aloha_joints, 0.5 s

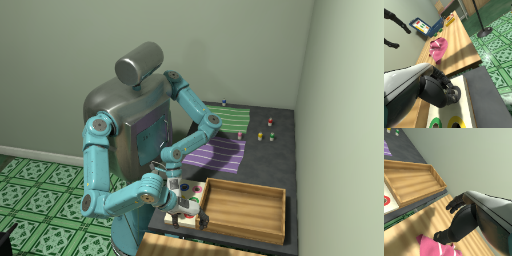R joints 64 44 -19 90 69 -94 -16, 576 -323 210, 0 0 -100, 79 61 0, 65, tips 15 7 125, 21 87 125, 4 87 125. L joints 75 -7 -87 92 36 -74 54, 404 -191 53, 0 0 -100, -70 71 0, 17, tips 15 -31 124, 21 -62 125, 4 -65 125. Torso joints 252. Base. Camera 982 -846 1072, -48 66 -58, 83 56 -4
[1.313, -0.129, -1.518, 1.606, 0.630, -1.287, 0.947, 0.18, 0.015, -0.031, 0.124, 0.021, -0.062, 0.125, 0.004, -0.065, 0.125, 1.119, 0.763, -0.326, 1.565, 1.197, -1.641, -0.278, 0.67, 0.015, 0.007, 0.125, 0.021, 0.087, 0.125, 0.004, 0.087, 0.125, 0.252, 0.000, 0.000, 0.000]

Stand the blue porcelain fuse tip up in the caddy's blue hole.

[1.424, 0.030, -1.450, 1.888, 0.713, -1.473, 1.100, 0.39, 0.015, -0.020, 0.124, 0.021, -0.073, 0.125, 0.004, -0.074, 0.125, 1.122, 0.761, -0.327, 1.562, 1.196, -1.642, -0.279, 0.68, 0.015, 0.007, 0.125, 0.021, 0.087, 0.125, 0.004, 0.088, 0.125, 0.252, 0.000, 0.000, 0.000]
